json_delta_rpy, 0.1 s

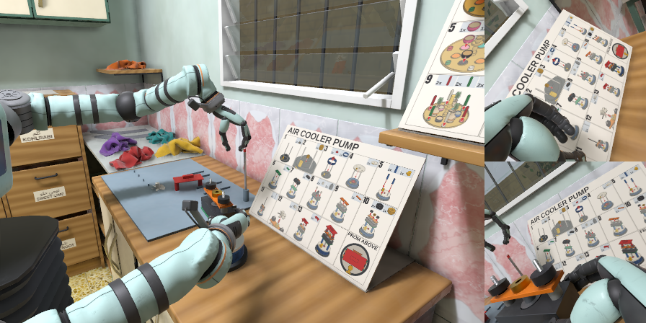R 582 -94 131, -19 95 -26, 98 20 0, 39, tips 12 16 104, 18 67 106, 4 68 106. L 646 99 233, 0 0 -100, -98 20 0, 21, tips 13 -23 104, 18 -56 105, 4 -57 105. Base. Camera 494 -707 464, 20 93 -32, 98 -21 -1

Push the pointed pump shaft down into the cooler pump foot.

{"right": {"grip": 0.30}, "left": {"position": {"x": 10.0, "y": 21.6, "z": 2.0}, "rotation": {"roll": 0.0, "pitch": -0.1, "yaw": -0.6}}}
